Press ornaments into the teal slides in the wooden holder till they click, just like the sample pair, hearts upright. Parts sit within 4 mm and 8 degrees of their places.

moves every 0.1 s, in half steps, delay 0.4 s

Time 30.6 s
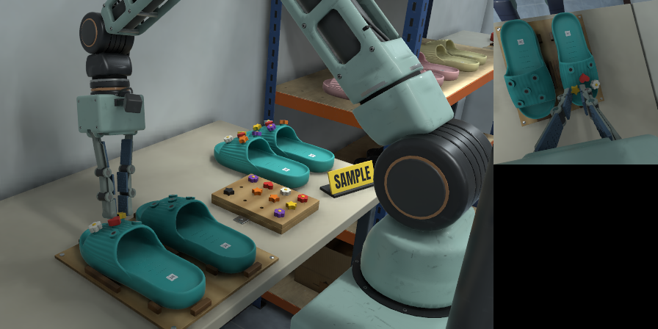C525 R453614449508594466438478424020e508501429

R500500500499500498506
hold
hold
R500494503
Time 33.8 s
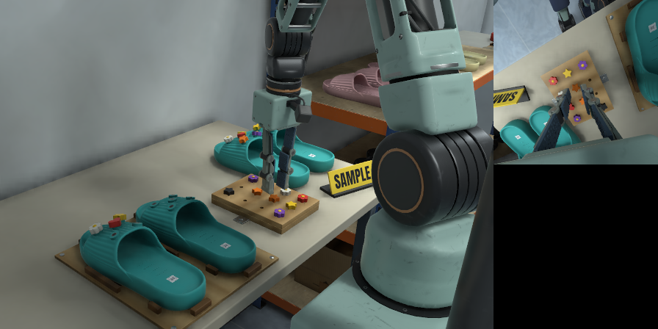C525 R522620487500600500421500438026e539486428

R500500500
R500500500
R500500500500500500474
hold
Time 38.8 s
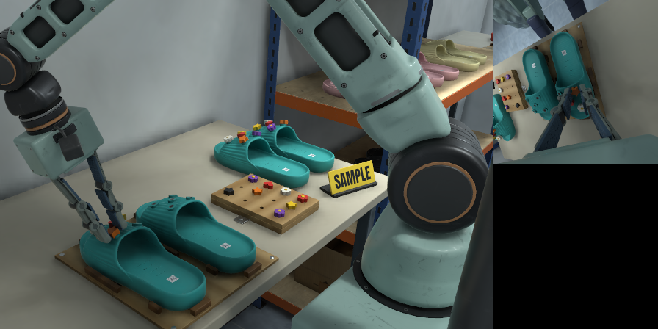C525 R454612430536593510440532427020e499498404

hold
hold
hold
R500500500
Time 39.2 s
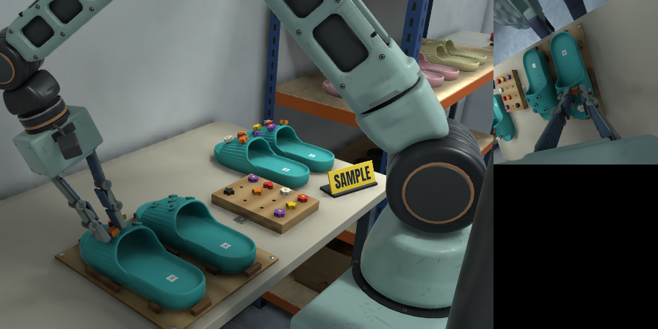C525 R453612430537592510440532427020e499498404

R502502499
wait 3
R500500500502500499510
R500500500502500499506
hold
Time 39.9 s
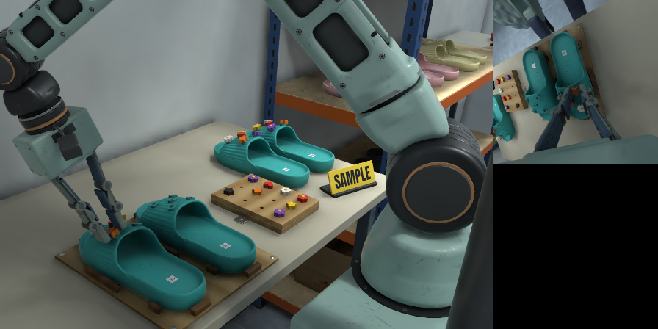C525 R453612430537593510440532427020e499498404

hold
R497494500
R493482498
R496470508498498501500
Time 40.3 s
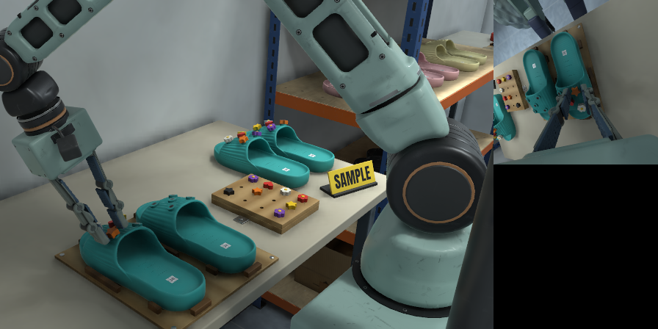C525 R453612430537592510440532427026e499498403

R509464528496496505500
R530468553496494508500
R550478573496492508500
R562490581496490508500
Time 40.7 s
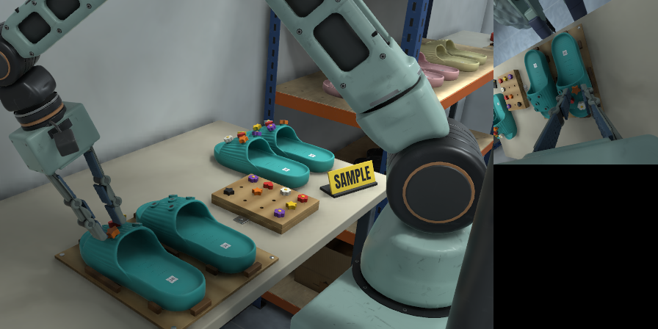C525 R453609430537592510440532427026e499498403

R564498584496490511500
R564502584496490511500
R563504583496490511500
R565506582497490510500
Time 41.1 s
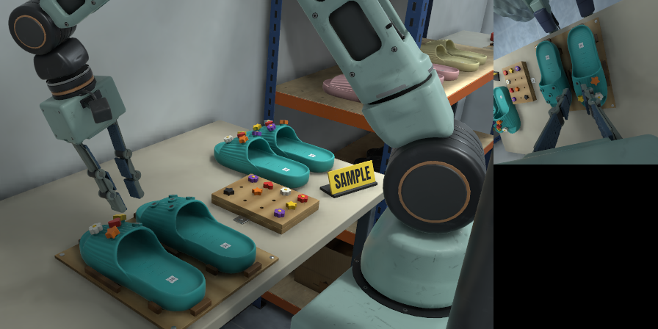C525 R460603442531595509442527423026e507492407

R567508582497490510500
R563512580496492508500
R565514582494492509500
R566516583496490511500
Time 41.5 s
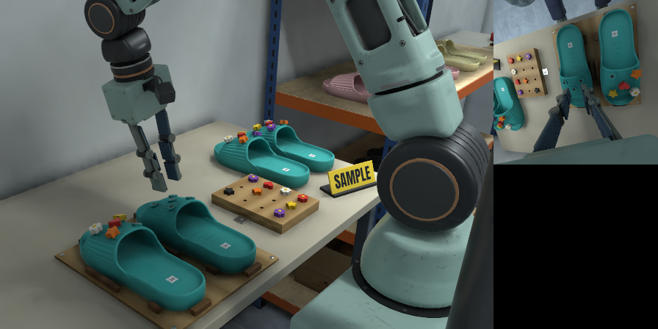C525 R474604461522597507447519417026e517487412

R566516580497490510500
R564518577497490510500
R564520577497490510500
R564524577497490510500
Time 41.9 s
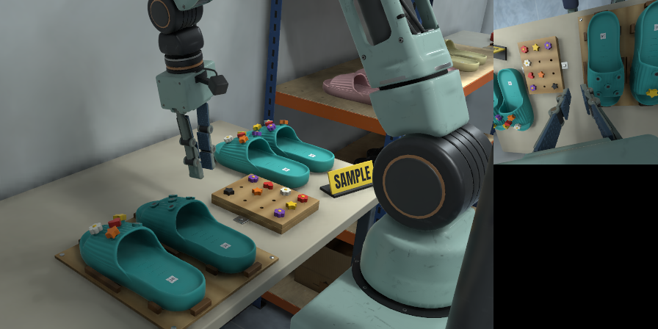C525 R488607479515599505451511413026e525486420

R557528572497490510500
R548532559499492508500
R534534542498494507500
R520526523
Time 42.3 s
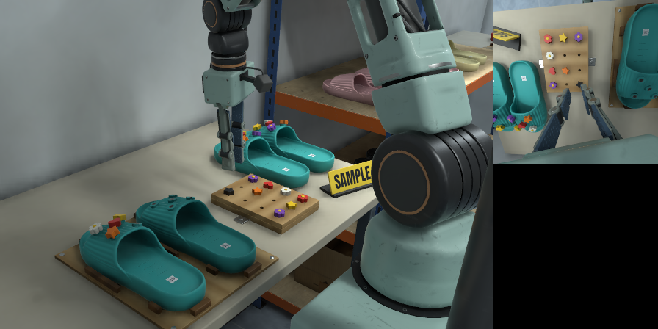C525 R502611496507600502457505410026e531489430

R507514510
R500502500
hold
hold
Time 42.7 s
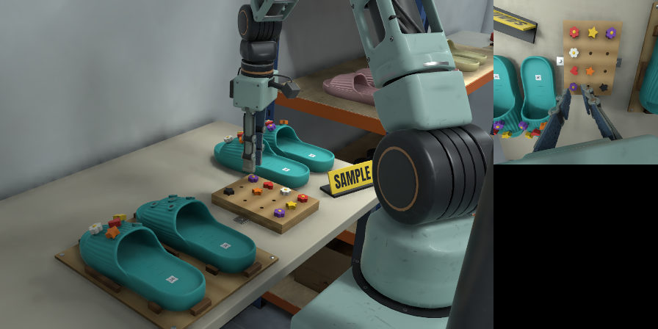C525 R512618508500600500462500407026e537494441

R500514500
R500526500501498502500
R500528500
R500522500500500500500
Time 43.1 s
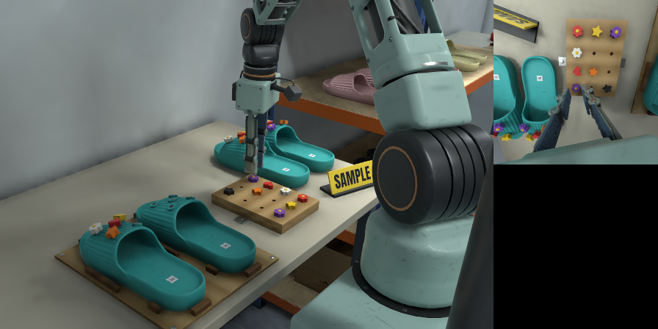C525 R512619508500600500462500407026e537495442

hold
hold
R500500500
hold
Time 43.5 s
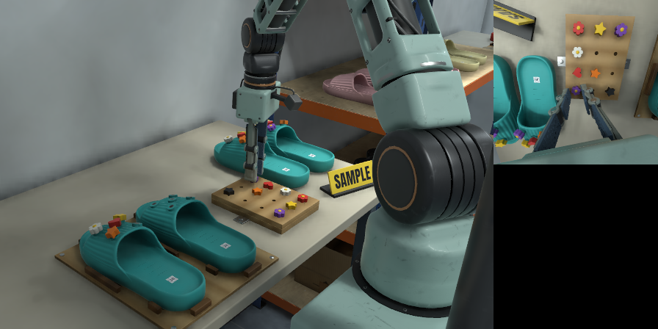C525 R512624508500600500463500407026e537497444

R500500500500500500474
R500500500
hold
hold
R500498500
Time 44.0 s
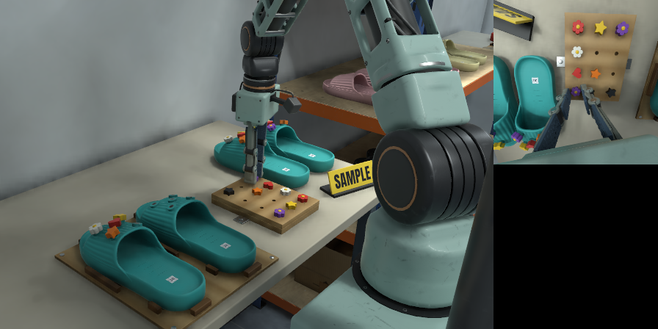C525 R512625508500600500463500407026e536497445

R500486500
R498474497
R484464482496502501500
R468462461492506499500
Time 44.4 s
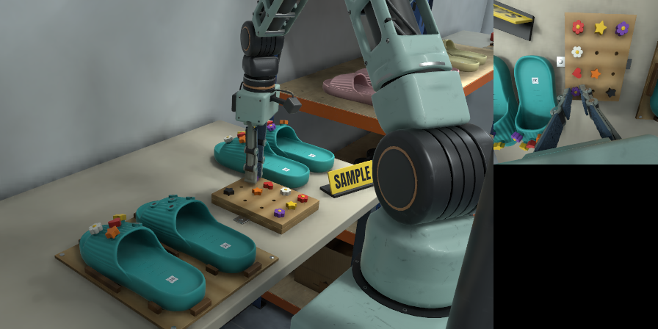C525 R512625508500600500463500407020e536497445

R452462443489508498500
R442464431486508498500
R440470428484508499500
R437472427484508499500
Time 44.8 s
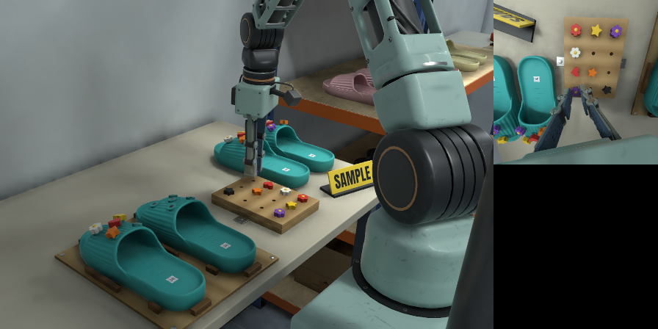C525 R511620506500600499462499407020e537495442

R438472424484510499500
R439474426484510499500
R436476423484508499500
R436478426486508501500
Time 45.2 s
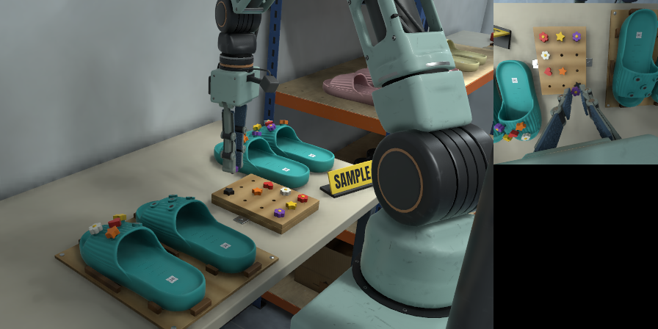C525 R499612492501600490456492410020e533491436

R435478424486510501500
R436480423484510499500
R436484423484508499500
R439490423486508501500
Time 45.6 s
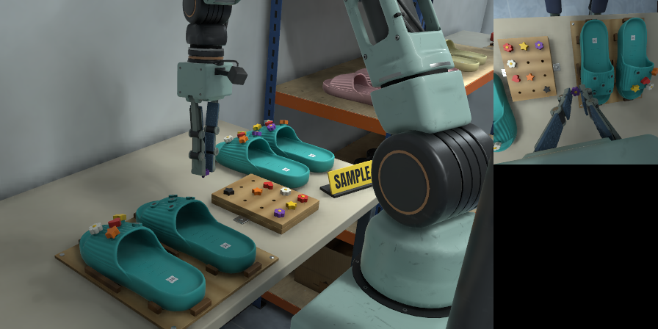C525 R486606476501598479450483415020e530490431

R448500432487508500500
R458508441489508498500
R475510464493504500500
R492508486
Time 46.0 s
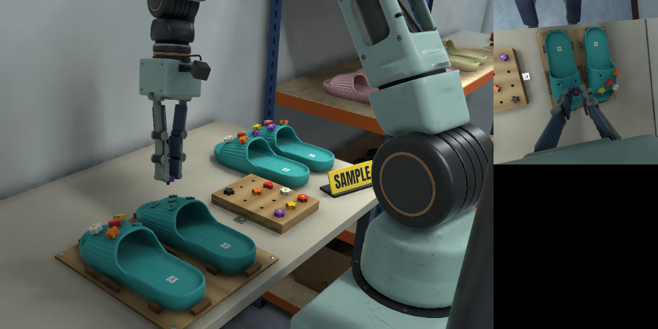C525 R471602459500595469444474421020e526489427

R500506497
hold
hold
hold
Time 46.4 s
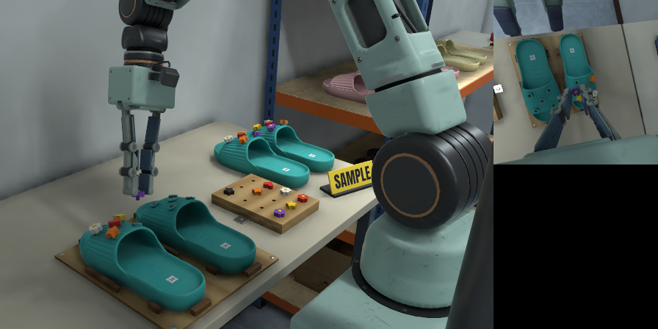C525 R463602446499593462440469426020e522491426

R503514490
R505530481
R503532480
R500526487
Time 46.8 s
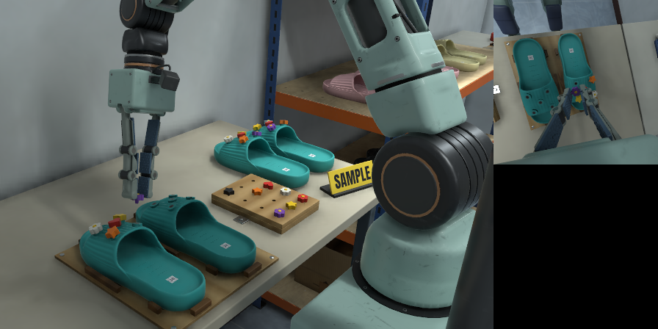C525 R463603446498593462441469426020e522491426

R498520491
R500518493
R500522493
R499530488
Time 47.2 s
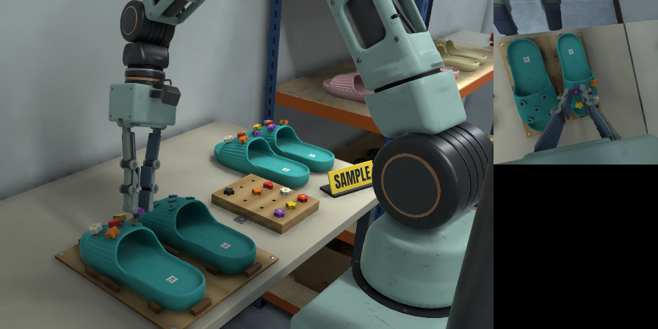C525 R463609443498593462441469426020e521491426

R500530490
R500528490
hold
hold
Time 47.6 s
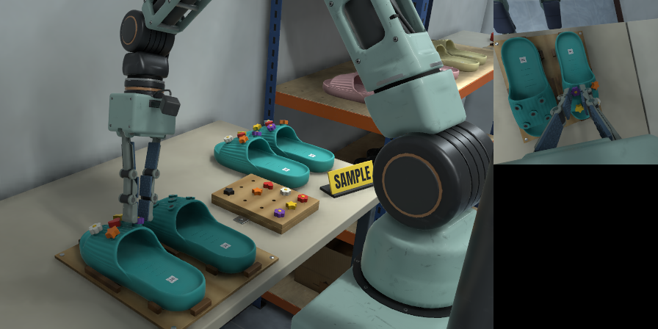C525 R463611441498593462441469426020e520492427

R500510497
R500498503
R500494503
hold
hold
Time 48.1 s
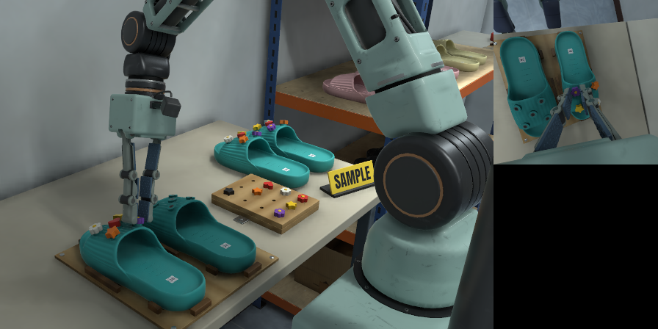C525 R463612441498593462441468426021e520492427

hold
hold
hold
R500502500
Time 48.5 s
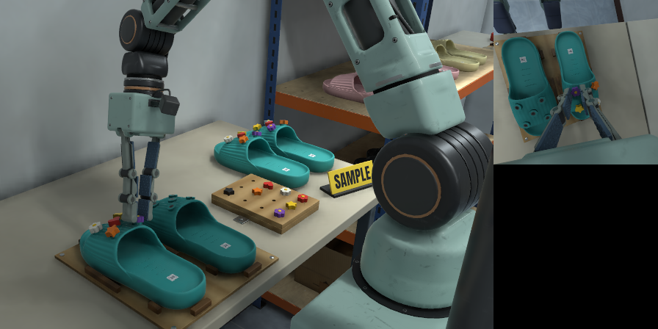C525 R463611442498593462441469426021e520492427

R499504498
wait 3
R500500500498500501510
R500500500498500501506
hold
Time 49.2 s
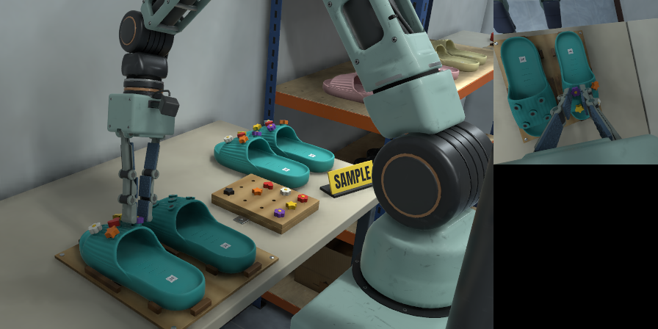C525 R463612441498593462441469426021e520492427

hold
R501494502
R500482507
R510470520503490500500
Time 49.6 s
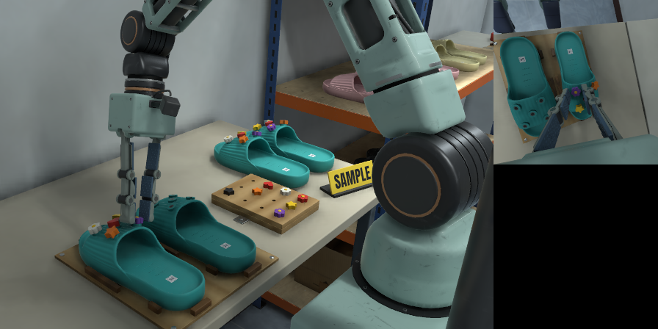C525 R463612441498592462441468426027e520492427

R525466539505472504500
R542472556509456508500
R562482571510446510500
R575494579511440512500
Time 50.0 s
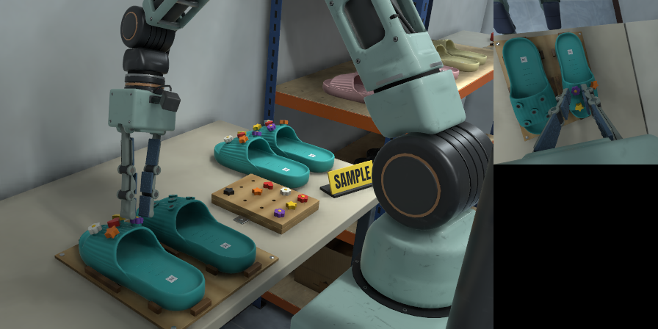C525 R463609442498592462441468425027e521491427

R578504579511438512500
R579508578513436510500
R578512576513438510500
R577516575513438510500
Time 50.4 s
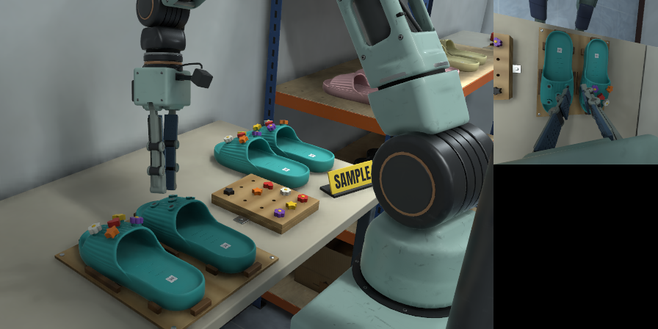C525 R474604456504595468473471408027e526490428

R578520576513438510500
R577520575513438510500
R577524575513438510500
R574528572513440510500
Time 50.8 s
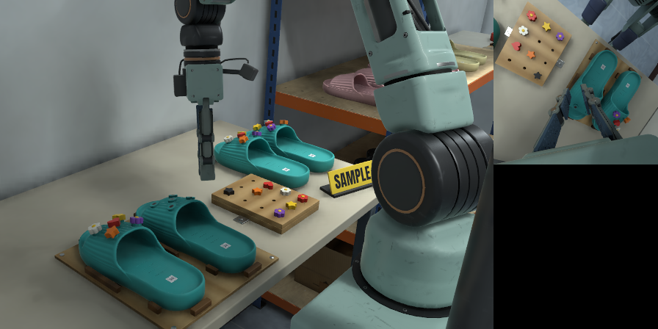C525 R491606473507598480521478405027e533489431

R572530568513442510500
R562532558512448509500
R544532542509460506500
R525526523505474504500
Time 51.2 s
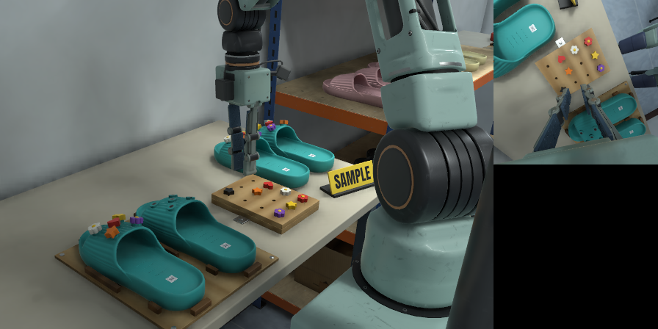C525 R508611490505599491563490423027e541489435

R510512510504488502500
R501502502
hold
hold
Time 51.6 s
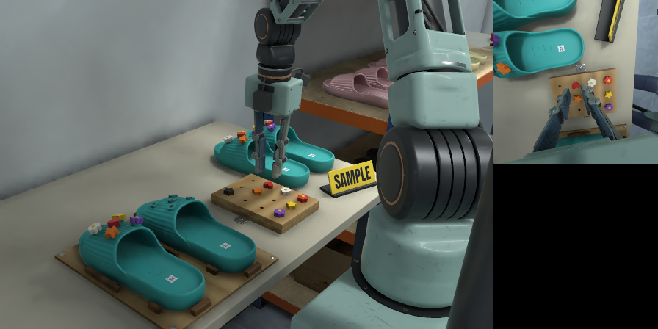C525 R520618501500600499586499449027e549491440

R500514500
R497526500500502500500
R497528500
R500522500
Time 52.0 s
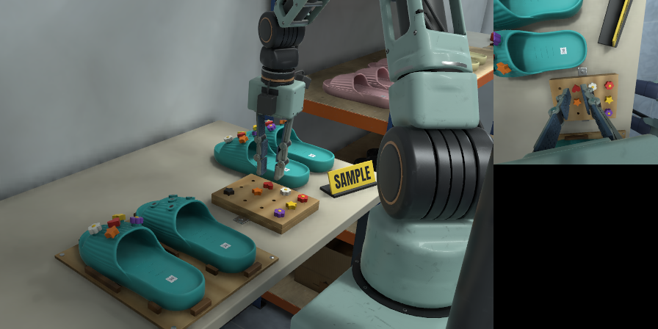C525 R520619501500600500588500452027e551491441

R502512499
hold
hold
R500500500
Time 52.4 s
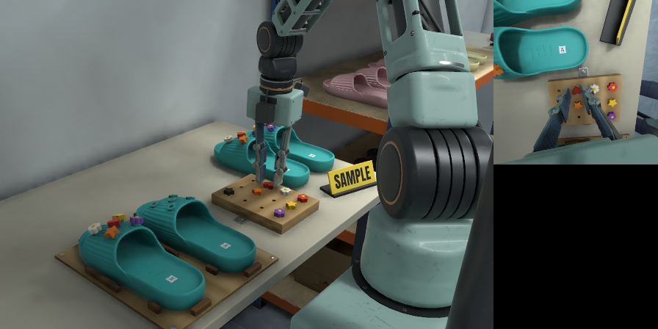C525 R520623501500600500587500451027e550493443

R500500500500500500473
hold
hold
hold
R500498500
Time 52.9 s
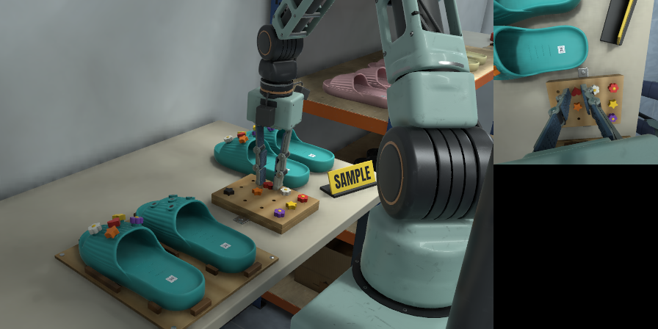C525 R520624501500600500587500451027e550494444

R500486500
R496474498499504498500
R482466489499520496500
R465462477501540492500
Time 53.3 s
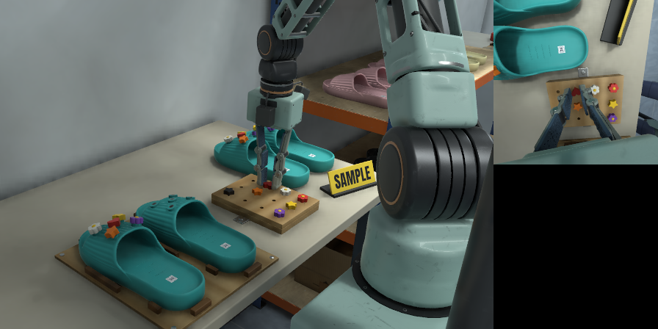C525 R520624501500600500587500451021e550494444

R445462464502556489500
R433466455503566488500
R428468452503570488500
R428470452500570487500
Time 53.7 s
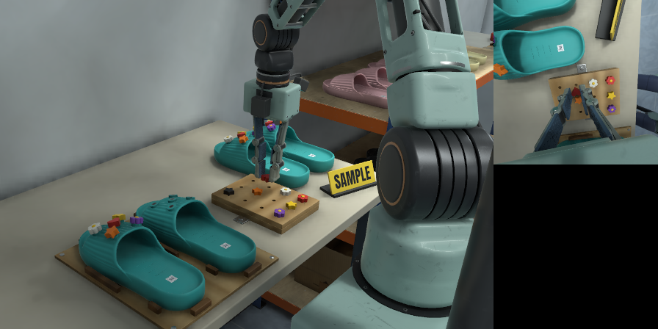C525 R517618500502600500581498442020e548492441

R428474452500570487500
R426476448500570487500
R426476448502570489500
R427478450503570488500
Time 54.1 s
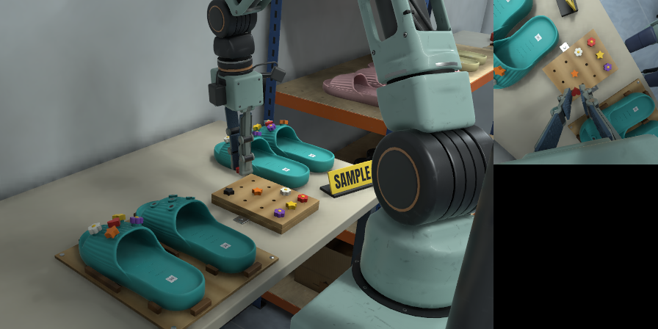C525 R503611490511599499544494410020e537489433

R426480448503570488500
R427484447502570489500
R437490453500562490500
R446496458500554490500
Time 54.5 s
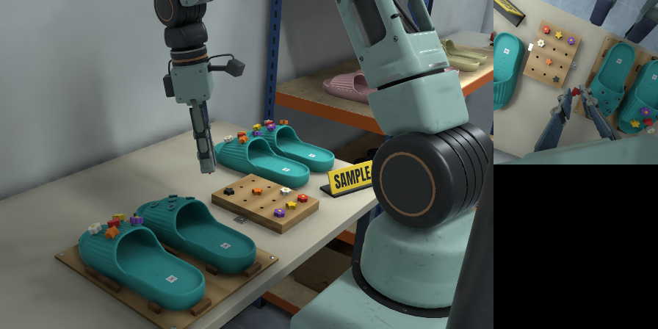C525 R487605479519598493491494401020e526490429

R469504476501532494500
R492506493
R503504500
hold
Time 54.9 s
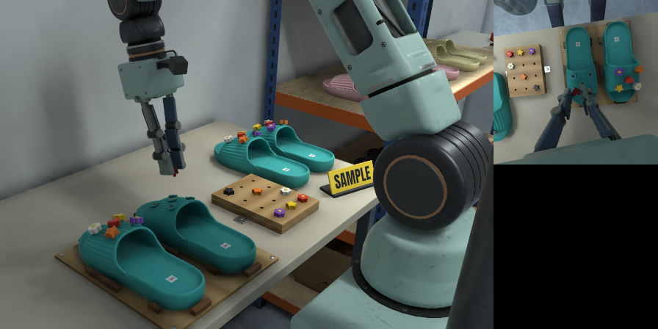C525 R472602468523596484445499417020e516494426

R500502500
hold
hold
hold
